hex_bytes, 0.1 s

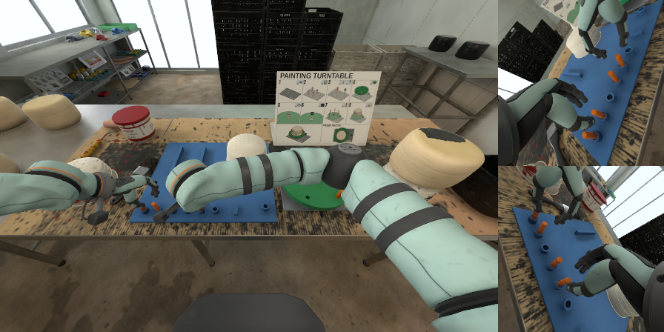R -152 417 251, 0 100 0, -47 0 88, 28, tips 13 19 105, 19 60 105, 6 60 105. L -289 417 251, 0 100 0, -47 0 -88, 28, tips 12 -19 104, 20 -59 105, 5 -60 106. Base. Head 0 40. Camera 1362, 0 74 67, 100 0 0

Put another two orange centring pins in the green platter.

7F57FC7FE800800800A5C8008008008008008008008008008097F97FF800800800A86800800800800800800800800800800800800800800
